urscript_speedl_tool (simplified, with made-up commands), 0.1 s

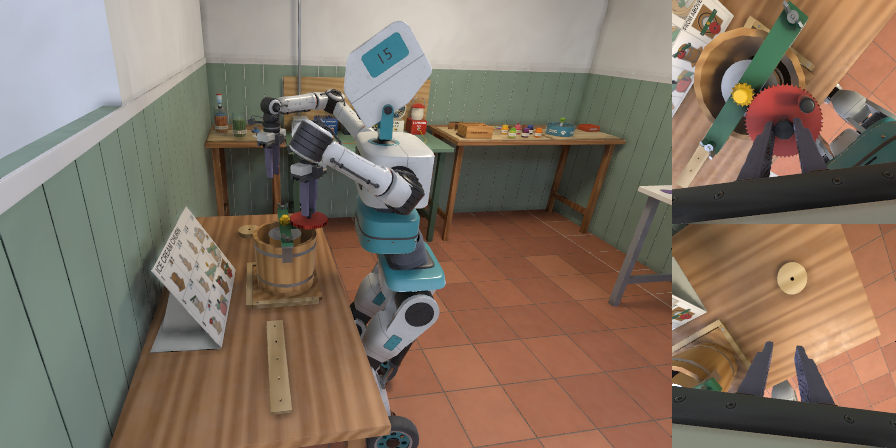R -230 516 1570, 0 100 0, 45 0 89, 34. L -70 541 1264, 1 100 -1, 58 1 81, 29. Base. Camera 823, 2 42 91, 100 -4 0

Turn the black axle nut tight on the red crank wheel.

right: speedl(in_tool([0.000, 0.000, 0.000, 0.00, 0.00, 0.00]), a=5)
right: rq_move(188)
left: speedl(in_tool([0.000, 0.000, 0.000, -0.02, 0.03, 1.90]), a=5)
left: rq_move(255)
set_base([0.000, 0.000, 0.00])
